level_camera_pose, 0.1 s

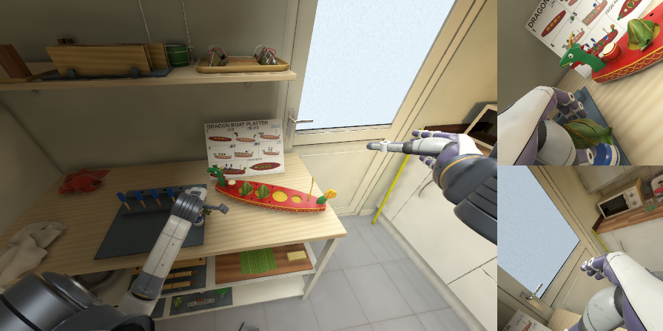R 299 185 316, -29 34 90, 95 -1 31, 96, tips 15 -12 123, 21 106 124, 4 106 125, -13 107 122, -28 104 102. L -191 573 464, -18 96 19, 1 19 -98, 39, tips 15 -20 124, 24 -76 125, 6 -72 125, -10 -43 56, -22 -42 51. Base. Head 24 38. Camera 673, 0 62 79, 100 0 0
R575546329471534590595499531096t500500500i500500500m500500500r500500500l500500500 L452643366482596519501519402039t500500500i500500500m500500500r500500500l500500500 B500500500 E500500

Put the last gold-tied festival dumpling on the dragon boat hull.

L465642370486597522483520403024t501490498i499506499m500504498
